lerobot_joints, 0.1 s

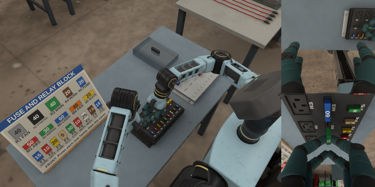R joints 72 30 -72 110 -96 77 77, 412 34 99, 0 45 -89, -100 1 0, 2, tips 19 -8 130, 19 10 131, -19 4 130, -19 -5 130. L joints 122 57 -92 116 -63 104 -27, 379 203 254, 0 0 -100, 0 -100 0, 112, tips 19 66 131, 19 -66 131, -19 -66 131, -19 66 131. Torso joints 693. Base. Camera 96 441 1026, 39 -42 -82, -75 -66 -2
{"right_j1.pos": 72.1, "right_j2.pos": 29.8, "right_j3.pos": -72.0, "right_j4.pos": 110.0, "right_j5.pos": -95.8, "right_j6.pos": 77.0, "right_j7.pos": 76.9, "right_grip.pos": 2, "right_thumb_x.pos": 18.9, "right_thumb_y.pos": -8.0, "right_thumb_z.pos": 130.1, "right_index_x.pos": 18.6, "right_index_y.pos": 10.2, "right_index_z.pos": 130.8, "right_middle_x.pos": -18.6, "right_middle_y.pos": 4.2, "right_middle_z.pos": 130.0, "right_ring_x.pos": -18.6, "right_ring_y.pos": -5.3, "right_ring_z.pos": 129.8, "left_j1.pos": 121.6, "left_j2.pos": 56.8, "left_j3.pos": -92.2, "left_j4.pos": 116.4, "left_j5.pos": -63.3, "left_j6.pos": 103.6, "left_j7.pos": -27.4, "left_grip.pos": 100, "left_thumb_x.pos": 18.6, "left_thumb_y.pos": 66.1, "left_thumb_z.pos": 131.0, "left_index_x.pos": 18.6, "left_index_y.pos": -66.0, "left_index_z.pos": 131.1, "left_middle_x.pos": -18.6, "left_middle_y.pos": -66.0, "left_middle_z.pos": 131.1, "left_ring_x.pos": -18.6, "left_ring_y.pos": 66.1, "left_ring_z.pos": 131.0, "t1.pos": 692.7, "forward.pos": 0.0, "left.pos": 0.0, "turn_left.pos": 0.0}

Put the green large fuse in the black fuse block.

{"right_j1.pos": 71.5, "right_j2.pos": 29.8, "right_j3.pos": -72.5, "right_j4.pos": 109.9, "right_j5.pos": -96.5, "right_j6.pos": 76.4, "right_j7.pos": 76.6, "right_grip.pos": 0, "right_thumb_x.pos": 18.2, "right_thumb_y.pos": 15.6, "right_thumb_z.pos": 116.3, "right_index_x.pos": 18.6, "right_index_y.pos": -25.8, "right_index_z.pos": 104.9, "right_middle_x.pos": -18.6, "right_middle_y.pos": -28.0, "right_middle_z.pos": 104.2, "right_ring_x.pos": -18.6, "right_ring_y.pos": 27.2, "right_ring_z.pos": 105.0, "left_j1.pos": 121.6, "left_j2.pos": 56.8, "left_j3.pos": -92.2, "left_j4.pos": 116.4, "left_j5.pos": -63.3, "left_j6.pos": 103.6, "left_j7.pos": -27.4, "left_grip.pos": 100, "left_thumb_x.pos": 18.6, "left_thumb_y.pos": 66.1, "left_thumb_z.pos": 131.0, "left_index_x.pos": 18.6, "left_index_y.pos": -66.0, "left_index_z.pos": 131.1, "left_middle_x.pos": -18.6, "left_middle_y.pos": -66.0, "left_middle_z.pos": 131.1, "left_ring_x.pos": -18.6, "left_ring_y.pos": 66.1, "left_ring_z.pos": 131.0, "t1.pos": 692.7, "forward.pos": 0.0, "left.pos": 0.1, "turn_left.pos": 0.0}
